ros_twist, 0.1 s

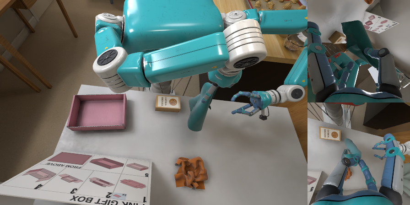R 365 86 1099, -25 28 -93, 72 70 2, 0, tips 0 -5 124, 76 0 121, 0 7 124, -75 0 122. L 386 239 939, 4 -97 -26, 100 4 0, 40, tips 0 27 123, 96 0 108, 0 -26 123, -96 0 109. Base. Camera 619 -178 1488, -46 10 -88, 13 99 5

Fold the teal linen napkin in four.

right_twist: {linear: {x: 0.017, y: -0.015, z: -0.001}, angular: {x: -0.23, y: -0.17, z: -0.50}}
right_gripper: {position: 0.000}
right_thumb: {thumb_x: 0.000, thumb_y: 0.000, thumb_z: 0.000}
right_index: {index_x: 0.000, index_y: 0.000, index_z: 0.000}
right_middle: {middle_x: 0.000, middle_y: 0.000, middle_z: 0.000}
right_ring: {ring_x: 0.000, ring_y: 0.000, ring_z: 0.000}
left_twist: {linear: {x: 0.006, y: -0.010, z: -0.007}, angular: {x: 0.00, y: 0.01, z: 0.19}}
left_gripper: {position: 0.040}
left_thumb: {thumb_x: 0.000, thumb_y: 0.000, thumb_z: 0.000}
left_index: {index_x: 0.000, index_y: 0.000, index_z: 0.000}
left_middle: {middle_x: 0.000, middle_y: 0.000, middle_z: 0.000}
left_ring: {ring_x: 0.000, ring_y: 0.000, ring_z: 0.000}
cmd_vel: {linear: {x: 0.000, y: 0.000}, angular: {z: 0.00}}
